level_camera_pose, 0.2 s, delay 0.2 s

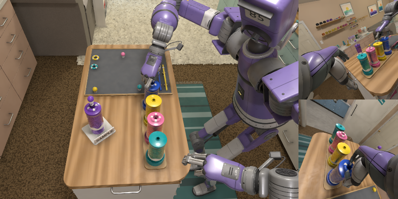R 43 695 667, 0 100 0, -45 0 -89, 21, tips 16 22 106, 17 71 107, 6 44 66, -10 41 59. L 183 625 270, -29 91 30, 89 38 -27, 85, tips 15 4 124, 24 -97 125, 7 -97 125, -10 -40 66. Base. Camera 849, 4 76 64, 100 -5 0
R511674417500600500455500411021t500500500i500500500m500500500r500500500 L546656317471591530589538473085t500500500i500500500m500500500r500500500 B500500500

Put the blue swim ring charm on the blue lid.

R511674417500600500455500411022t500499500i500501500
